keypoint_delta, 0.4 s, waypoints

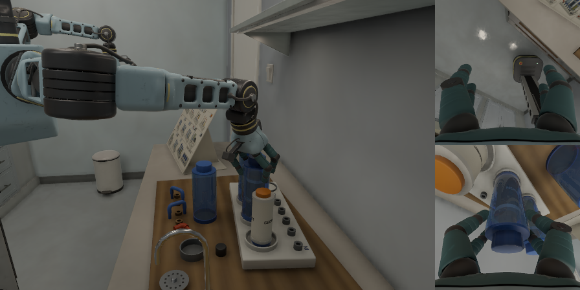R 98 286 657, 26 91 31, -77 0 64, 54, tips 19 -35 130, 19 35 131, -19 35 131, -19 -36 131. L -465 145 1261, 0 100 0, 67 0 -74, 112, tips 19 66 131, 19 -66 131, -19 -66 131, -19 66 131. Base. Camera 470, 0 32 95, 100 0 0

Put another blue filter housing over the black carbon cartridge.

R497494497491499512514499493t500520496i502468491m502468491r502531492 L497499499501500500501501500 B500500500
